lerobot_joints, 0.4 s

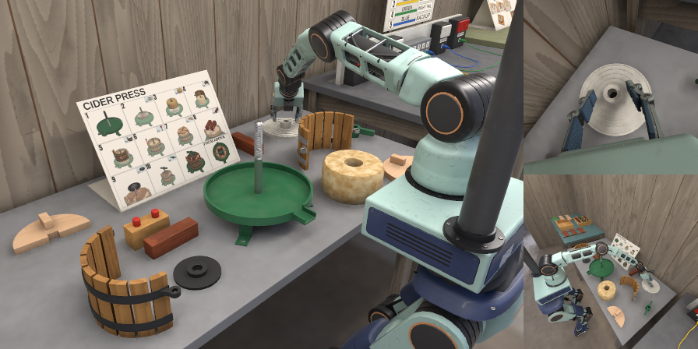R joints 11 77 -24 52 5 18 31, 770 -362 55, 45 -45 -77, -71 -71 0, 68. Torso joints 355. Base. Camera -253 772 671, 62 -61 -49, -70 -71 1
{"j1.pos": 10.9, "j2.pos": 76.8, "j3.pos": -23.8, "j4.pos": 51.8, "j5.pos": 5.1, "j6.pos": 18.5, "j7.pos": 31.1, "grip.pos": 49, "t1.pos": 355.1, "forward.pos": 0.0, "left.pos": 0.0, "turn_left.pos": 0.0}

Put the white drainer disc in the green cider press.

{"j1.pos": 11.0, "j2.pos": 78.9, "j3.pos": -24.1, "j4.pos": 50.5, "j5.pos": 5.2, "j6.pos": 17.8, "j7.pos": 31.7, "grip.pos": 49, "t1.pos": 355.2, "forward.pos": -0.2, "left.pos": -0.2, "turn_left.pos": 0.0}
